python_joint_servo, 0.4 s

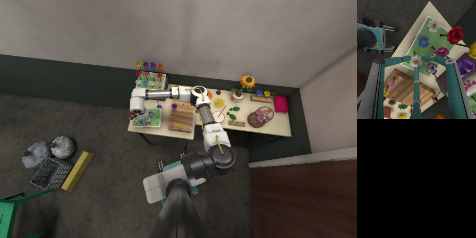R joints 72 15 -83 90 -113 92 -87, 479 68 157, 9 -3 -100, 94 -33 10, 34, tips 0 -24 199, 19 11 199, -20 12 199. Torso joints 479. Base. Camera 31 -23 1178, 34 -12 -93, -34 -94 0
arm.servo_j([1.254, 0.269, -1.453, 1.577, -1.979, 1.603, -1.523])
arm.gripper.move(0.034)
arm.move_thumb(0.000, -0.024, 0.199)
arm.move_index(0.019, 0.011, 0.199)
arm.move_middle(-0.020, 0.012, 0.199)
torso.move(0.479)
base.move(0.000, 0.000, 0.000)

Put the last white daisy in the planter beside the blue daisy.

arm.servo_j([1.238, 0.267, -1.464, 1.563, -1.991, 1.583, -1.530])
arm.gripper.move(0.019)
arm.move_thumb(0.000, -0.017, 0.197)
arm.move_index(0.011, 0.006, 0.196)
arm.move_middle(-0.010, 0.006, 0.196)
